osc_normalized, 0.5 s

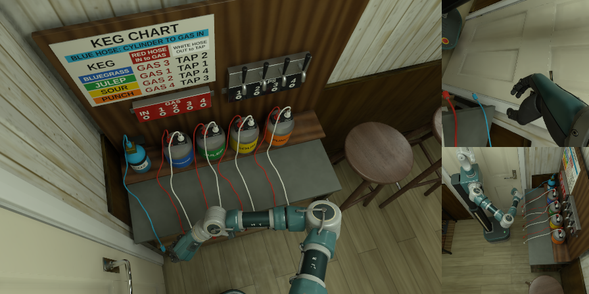R 412 27 939, 46 47 -75, -77 63 -8, 31, tips 15 24 124, 24 70 125, 6 70 125, -10 40 66, -22 39 60. Base. Camera 227 -66 2057, 39 -16 -91, -37 -93 0

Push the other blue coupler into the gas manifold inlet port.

[-0.003, 0.153, -0.516, 0.137, 0.249, -0.439, 0.35, 0.000, 0.000, 0.000, 0.000, 0.000, 0.000, 0.000, 0.000, 0.000, 0.000, 0.000, 0.000, 0.000, 0.000, 0.000, 0.000, 0.000, 0.000]
